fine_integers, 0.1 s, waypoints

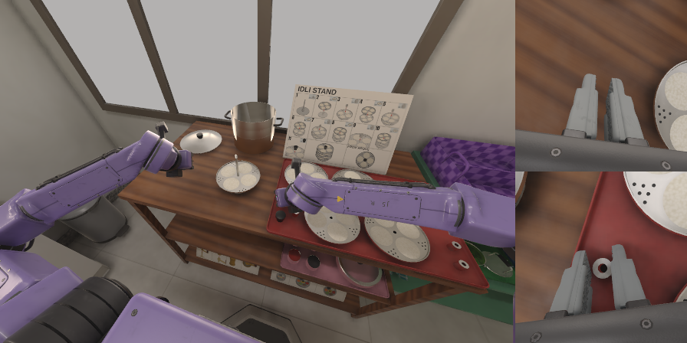R 486 40 813, 49 26 -83, 47 -88 0, 24. L 465 379 888, 59 23 -77, 37 -93 1, 14. Base. Head 17 45. Camera 128 24 1285, 68 21 -71, 29 -96 0
48605,4041,81279,-27893,-6913,-8502,2373,46493,37914,88823,-27934,-5457,-10027,1353,0,0,0,2964,7852

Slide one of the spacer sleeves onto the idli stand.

48653,4045,81364,-27917,-6868,-8562,0,46497,37917,88822,-27924,-5321,-9983,1353,0,0,1,2887,7813
